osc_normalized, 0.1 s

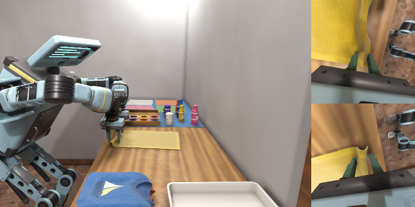R 494 -85 23, 0 12 -99, -100 2 0, 39. L 480 83 16, 1 -12 -99, -100 1 -1, 27. Base. Camera 775 -1093 455, -6 97 -22, 100 7 2

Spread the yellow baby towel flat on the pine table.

[0.001, 0.002, -0.003, 0.000, 0.000, 0.000, 0.54, 0.005, -0.003, 0.000, 0.006, 0.000, 0.000, 0.60, 0.000, 0.000, 0.000]
